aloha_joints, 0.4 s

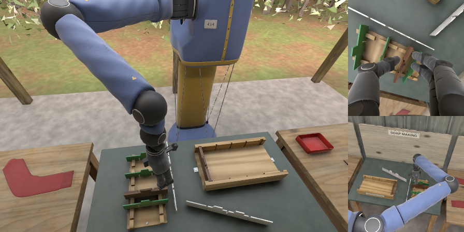R joints 97 52 -112 96 -71 2 113, 790 -397 961, 5 3 -100, 93 37 5, 28, tips 0 -27 176, 15 24 178, -15 24 178. Torso joints 803. Base. Camera 1087 -395 1605, -69 11 -71, 14 99 2
[1.697, 0.903, -1.949, 1.684, -1.232, 0.030, 1.971, 0.19, 0.000, -0.027, 0.176, 0.015, 0.024, 0.178, -0.015, 0.024, 0.178, 0.803, 0.000, 0.000, 0.000]

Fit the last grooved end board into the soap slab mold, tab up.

[1.672, 0.933, -1.936, 1.604, -1.230, 0.017, 2.153, 0.19, 0.000, -0.027, 0.176, 0.015, 0.025, 0.177, -0.015, 0.025, 0.178, 0.805, 0.000, 0.000, 0.000]
